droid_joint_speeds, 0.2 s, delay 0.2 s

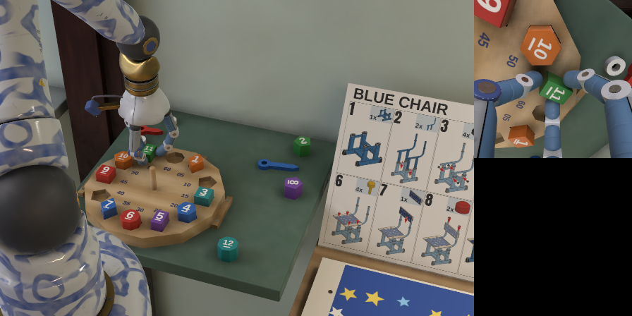R joints -36 45 -37 109 46 38 -28, 515 63 40, 6 3 -100, 100 -4 6, 28, tips 0 -22 146, 19 11 147, -19 10 147. Torso joints 542. Base. Camera -544 -453 935, 75 24 -62, 30 -95 0

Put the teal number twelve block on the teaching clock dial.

[-0.03, -0.08, -0.05, 0.03, -0.06, 0.04, 0.03, 0.77, 0.000, 0.000, 0.000, 0.000, 0.000, 0.000, 0.000, 0.000, 0.000, 0.000, 0.000, 0.000, 0.00]
